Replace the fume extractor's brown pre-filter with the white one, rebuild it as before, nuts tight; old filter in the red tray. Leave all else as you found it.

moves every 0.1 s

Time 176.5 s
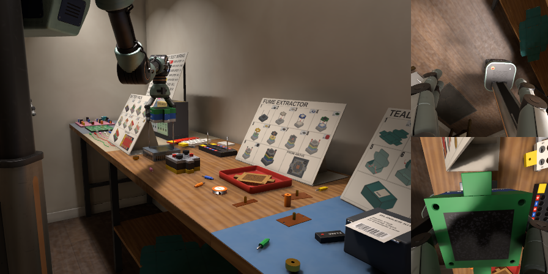C511 R450545602500600501585500553094t500443646i512555647m488555647e441495523 L311535567500600500599500487126t500575645i512426647m488426647e286504496

R500522499
R500533498
R501537499
R501540499
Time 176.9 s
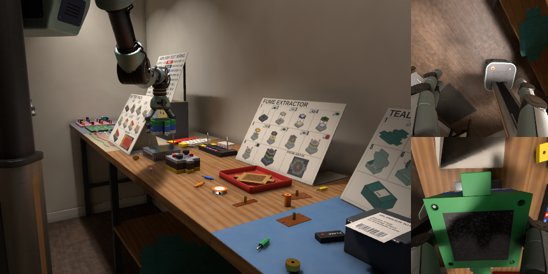C511 R450560602500600500585500553094t500443646i512554647m488554647e441496522 L311535567500600500599500487126t500575645i512426647m488426647e286504496

R501539499
R501534499
R501529498
R501518499
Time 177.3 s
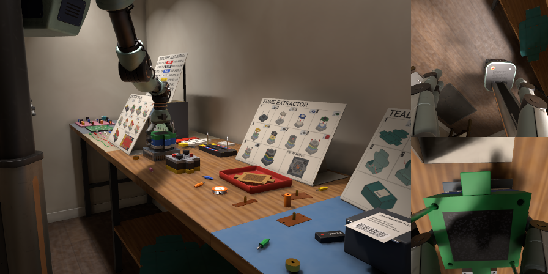C511 R450574602500600500585500553094t500443646i512554647m488554647e441494525 L311535567500600500599500487126t500575645i512426647m488426647e286504496

R501511499
R500504499
hold
hold
hold
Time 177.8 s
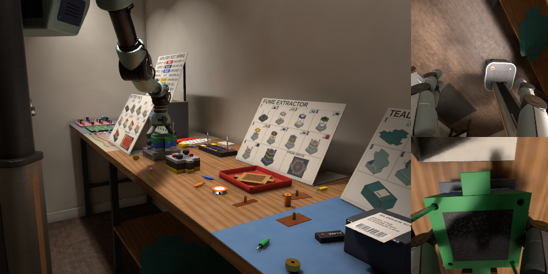C511 R450576602500600500585500553094t500443646i512554647m488554647e442493526 L311535567500600500599500487126t500575645i512426647m488426647e286504496

Rt500512501i500490501m500490501
Rt500501500i500500501m500500501
Rt500499500i500502500m500502500
Rt500497500i500502500m500503500
R501500499t500497500i500503500m500504500
Rt500493500i500508500m500508500
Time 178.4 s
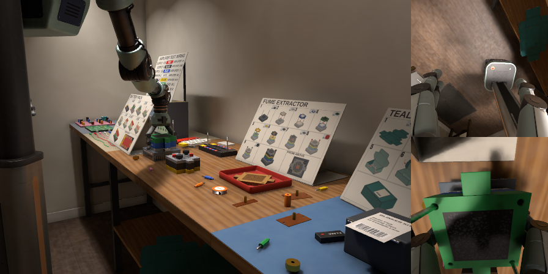C511 R450576602500600501585500553101t500439646i512558647m488557647e442493526 L311535567500600500599500487126t500575645i512426647m488426647e286504496

Rm500511500
Rm500511499
Rm500504499
Rm500500499
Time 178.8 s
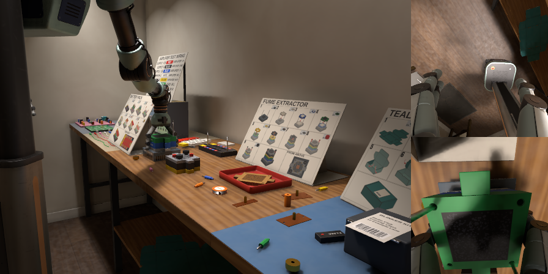C511 R450576602500600500585500553115t500434646i512564647m488567647e442493526 L311535567500600500599500487126t500575645i512426647m488426647e286504496

R500493498m500498500
R500482498t500500499
R500470499m500499500
R500462499
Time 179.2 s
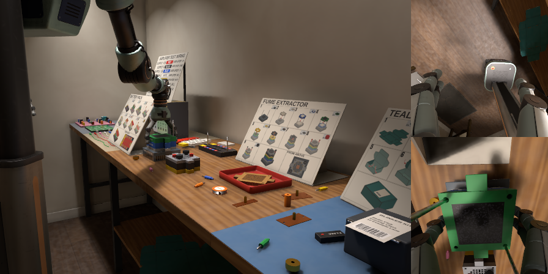C511 R450568602500600501585500553114t500434645i512564647m488565647e441495524 L311535567500600500599500487126t500575645i512426647m488426647e286504496

R500457499
R500457498
R500457499t500500501
R500458499
